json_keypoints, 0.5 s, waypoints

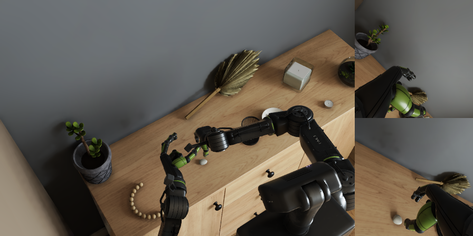R 536 -54 883, 1 2 -100, 96 -27 0, 54, tips 15 12 124, 24 81 125, 6 81 125, -10 40 66, -21 39 59. L 440 83 1163, 37 -93 3, -91 -36 18, 78, tips 15 1 124, 24 -91 126, 6 -95 125, -10 -40 66, -21 -39 60. Camera -197 469 2373, 50 -28 -82, -53 -85 -3
{"right": {"points": [534.4, -56.2, 1003.3, 499.9, -43.5, 883.2, 571.1, -63.5, 883.4], "thumb": [15.3, 12.4, 124.2], "index": [23.6, 81.2, 125.2], "middle": [6.1, 81.4, 125.3], "ring": [-9.6, 39.9, 65.8], "little": [-21.5, 38.8, 59.2]}, "left": {"points": [395.6, 194.7, 1159.3, 395.3, 65.6, 1172.2, 485.3, 101.1, 1154.0], "thumb": [15.2, 0.7, 124.3], "index": [23.8, -90.9, 125.6], "middle": [6.0, -94.5, 125.3], "ring": [-9.9, -39.9, 66.4], "little": [-21.4, -38.7, 60.1]}}

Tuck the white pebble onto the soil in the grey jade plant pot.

{"right": {"points": [532.1, -167.0, 1044.8, 523.1, -124.2, 927.2, 587.2, -159.8, 932.3], "thumb": [15.4, 12.5, 124.2], "index": [23.5, 80.9, 125.7], "middle": [6.0, 81.6, 125.3], "ring": [-9.6, 39.9, 65.9], "little": [-20.8, 39.5, 59.3]}, "left": {"points": [402.2, 188.7, 1155.4, 419.4, 66.7, 1158.4, 471.2, 86.8, 1148.6], "thumb": [15.2, -21.5, 124.3], "index": [23.8, -69.0, 125.7], "middle": [6.0, -71.4, 125.4], "ring": [-9.9, -39.9, 66.1], "little": [-21.2, -38.6, 60.0]}}
